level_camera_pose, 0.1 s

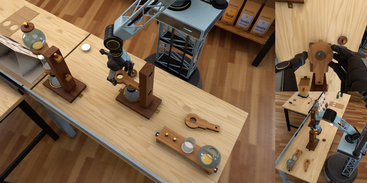R -110 949 678, 2 100 1, 56 -2 83, 78, tips 0 -53 176, 30 39 178, 0 48 178, -30 35 178. Camera 1116, -2 86 52, 100 2 0
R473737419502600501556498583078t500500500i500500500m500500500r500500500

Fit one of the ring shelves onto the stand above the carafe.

R474737419502600501556498583063t500521498i500489499m500489499r500489498
